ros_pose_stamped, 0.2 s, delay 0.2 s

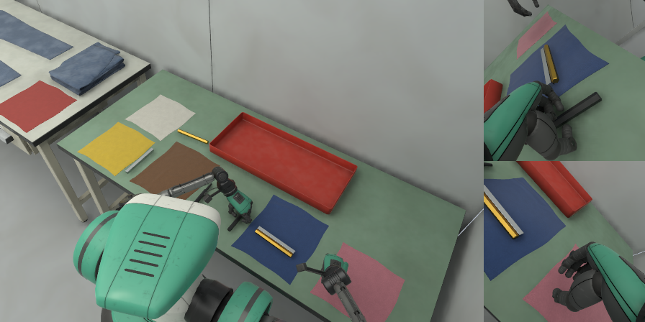R 403 -330 96, 1 0 -100, 98 17 0, 27, tips 15 26 125, 21 67 126, 4 68 125, -13 68 121, -28 70 109. L 500 56 -2, 0 -1 -100, 10 99 -1, 14, tips 17 -26 107, 17 -67 107, 6 -43 74, -10 -40 66, -21 -40 59. Base. Camera -202 -317 1274, 58 31 -76, 49 -87 3
right_pose: {position: {x: 0.4027, y: -0.3302, z: 0.0959}, orientation: {x: 0.642, y: 0.766, z: 0.000, w: 0.003}}
right_gripper: {position: 0.0265}
right_thumb: {thumb_x: 0.0151, thumb_y: 0.0258, thumb_z: 0.1246}
right_index: {index_x: 0.0212, index_y: 0.0669, index_z: 0.1255}
right_middle: {middle_x: 0.0041, middle_y: 0.0677, middle_z: 0.1249}
right_ring: {ring_x: -0.0126, ring_y: 0.0679, ring_z: 0.1212}
right_little: {little_x: -0.0281, little_y: 0.0698, little_z: 0.1093}
left_pose: {position: {x: 0.4998, y: 0.0560, z: -0.0020}, orientation: {x: 0.050, y: 0.999, z: -0.006, w: 0.000}}
left_gripper: {position: 0.0139}
left_thumb: {thumb_x: 0.0174, thumb_y: -0.0265, thumb_z: 0.1066}
left_index: {index_x: 0.0174, index_y: -0.0674, index_z: 0.1075}
left_middle: {middle_x: 0.0063, middle_y: -0.0435, middle_z: 0.0738}
left_ring: {ring_x: -0.0102, ring_y: -0.0401, ring_z: 0.0663}
left_little: {little_x: -0.0213, little_y: -0.0396, little_z: 0.0595}
base: {forward: 0.0000, left: 0.0000, turn_left: 0.000}

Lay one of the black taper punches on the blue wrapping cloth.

right_gripper: {position: 0.0259}
right_thumb: {thumb_x: 0.0150, thumb_y: 0.0260, thumb_z: 0.1239}
right_middle: {middle_x: 0.0042, middle_y: 0.0678, middle_z: 0.1249}
right_ring: {ring_x: -0.0126, ring_y: 0.0672, ring_z: 0.1212}
right_little: {little_x: -0.0281, little_y: 0.0700, little_z: 0.1093}
left_pose: {position: {x: 0.4999, y: 0.0562, z: -0.0018}, orientation: {x: 0.050, y: 0.999, z: -0.006, w: 0.000}}
left_gripper: {position: 0.0067}
left_thumb: {thumb_x: 0.0173, thumb_y: -0.0315, thumb_z: 0.1066}
left_index: {index_x: 0.0175, index_y: -0.0611, index_z: 0.1076}
left_middle: {middle_x: 0.0063, middle_y: -0.0439, middle_z: 0.0740}
left_ring: {ring_x: -0.0103, ring_y: -0.0399, ring_z: 0.0660}
left_little: {little_x: -0.0210, little_y: -0.0396, little_z: 0.0596}
